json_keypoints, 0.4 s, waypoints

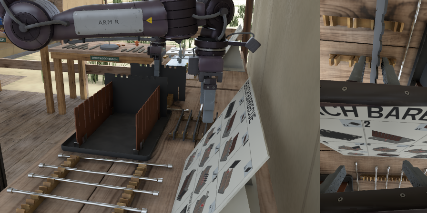R 597 -143 219, 0 0 -100, 0 -100 0, 110. L 433 521 132, 0 0 -100, -14 -99 0, 30. Base. Camera 540 -804 457, -7 94 -34, 100 8 2
{"right": {"points": [597.1, -142.8, 338.8, 596.9, -78.0, 218.7, 596.9, -208.0, 219.0]}, "left": {"points": [432.9, 520.7, 251.7, 429.4, 495.8, 131.8, 436.1, 545.3, 131.7]}, "base": [0.0, 0.0, 0.000]}

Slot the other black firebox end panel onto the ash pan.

{"right": {"points": [596.1, -143.0, 339.1, 595.9, -78.2, 219.0, 595.9, -208.2, 219.2]}, "left": {"points": [432.2, 520.1, 245.6, 431.1, 510.4, 125.6, 433.8, 530.2, 125.7]}}
